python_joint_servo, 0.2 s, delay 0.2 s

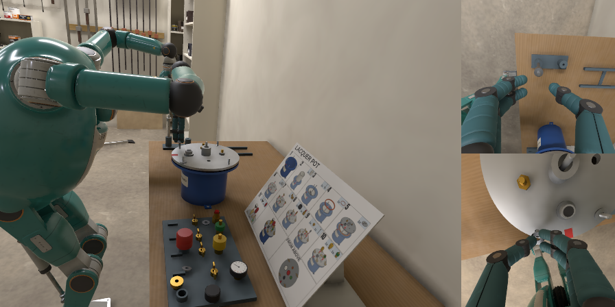R joints 101 39 -67 109 -91 95 15, 406 -6 207, 1 0 -100, -23 -97 0, 3, tips 0 -11 145, 12 9 147, -12 10 147. L joints 94 108 -75 115 -75 82 28, 395 423 248, 1 0 -100, 100 -1 1, 34, tips 0 26 145, 12 -25 147, -12 -25 146. Torso joints 435. Base. Camera 296 -1024 561, 27 89 -37, 96 -26 9
right.servo_j([1.764, 0.677, -1.169, 1.901, -1.583, 1.657, 0.256])
right.gripper.move(0.003)
right.move_thumb(0.000, -0.011, 0.145)
right.move_index(0.012, 0.009, 0.147)
right.move_middle(-0.012, 0.010, 0.147)
left.servo_j([1.641, 1.888, -1.303, 2.012, -1.316, 1.440, 0.494])
left.gripper.move(0.034)
left.move_thumb(0.000, 0.026, 0.145)
left.move_index(0.012, -0.025, 0.147)
left.move_middle(-0.012, -0.025, 0.146)
torso.move(0.435)
base.move(0.000, 0.000, 0.000)

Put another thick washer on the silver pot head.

right.servo_j([1.749, 0.674, -1.181, 1.898, -1.604, 1.645, 0.250])
right.gripper.move(0.000)
right.move_thumb(0.000, -0.002, 0.142)
right.move_index(0.012, 0.002, 0.144)
right.move_middle(-0.012, 0.003, 0.144)
left.move_thumb(0.000, 0.026, 0.146)
left.move_index(0.012, -0.025, 0.146)
